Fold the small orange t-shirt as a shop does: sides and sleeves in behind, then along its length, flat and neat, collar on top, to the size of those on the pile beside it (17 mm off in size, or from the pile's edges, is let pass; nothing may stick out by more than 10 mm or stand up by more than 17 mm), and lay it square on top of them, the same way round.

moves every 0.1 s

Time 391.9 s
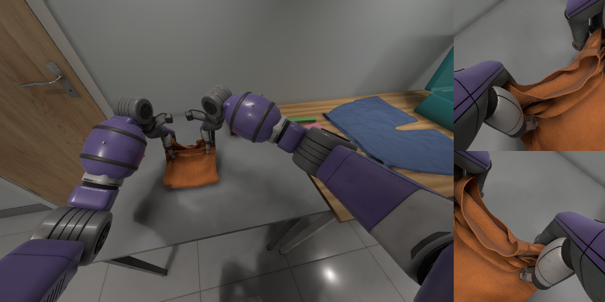C547 R481607352499593463468535588003t515538624i519556625m505556625r488551622e552560306 L451607345516593466503465406001t514460624i517443626m503445625r488450621e429578270 E489547

R498516513495500499500 L497516512495500499500e500486512
R498516512495500499500 L499516511495500499500e500487511
R497515511495500499500 L497515511496499500500e503487511
R498514510496500499500 L497513510496499499500
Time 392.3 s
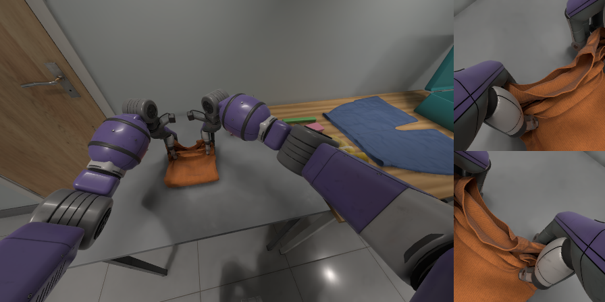C547 R480614357500589454469543584003t516538624i522556625m505556625r488551622e543559306 L449614351517589458503457410001t514460624i517443626m503445625r488450621e430572275 E489547

R499511508497500499500 L498511508497500499500
R499509505497501499500 L500509505497500500500
R499505503 L500505503498500500500
R500503502500500500500 L500502502
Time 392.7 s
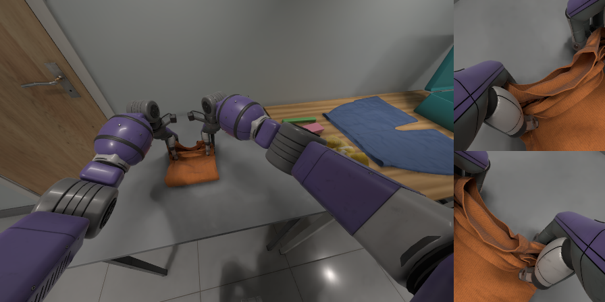C547 R480618359501587452470546583003t516538624i522556625m505556625r488551622e536557306 L449617353518587455503453412001t514460624i517443626m503445625r488450621e433569279 E489547

R500501501
hold
hold
hold
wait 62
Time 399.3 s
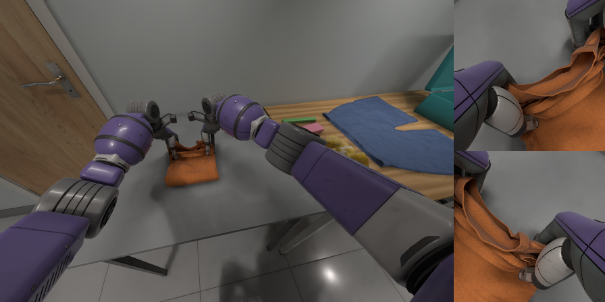C547 R480618360501588452469546583003t516538624i522556625m505556625r488551622e536557306 L449617353518587455503454411001t514460624i517443626m503445625r488450621e433568279 E489547

Rt503529487i498484493m500492496r500501500 L499500502501500501500t504473488i503519493m501509496r500499500
R499501501502500501500t501516494i499492497m500496498r500504500 L498501504502499501500t502486495i503512496m501504498r500496500
R498501502505500501500t500500499i500502499m499503499r500508500 L499501504505499501500t501502500i503500499m501496500r500490500
R499501502508500501500t500498500i501502500m499502500 L500501502507500502500t500503500m501498500r500493500
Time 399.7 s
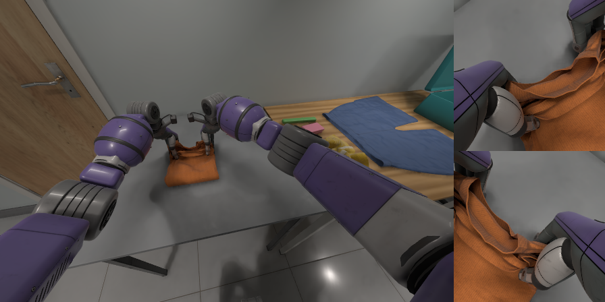C547 R479618360500590456469542585006t516537624i521558625m504558625r488556622e537558306 L449618354517590460504458409005t516462624i520441626m504442626r488444621e432569278 E489547

R499501502508500502500t499492500i500507500m499507500r500508500 L500501502508500502500t499509500i501495499m501493499r500491500
R500501502507500502500t499494500i500504500m500504500r500504500 L500501502508500501500t499505500i501498499m500498499r500497500
R499501501507500501500t500490500i500508500m500507500r500507500 L499501502507500501500t500510500i501493500m500493500r500493500
R499501501507500501500t500496500i500502500m500502500r500503500 L500501501507500501500t500504500i500497500m500497500r500497500
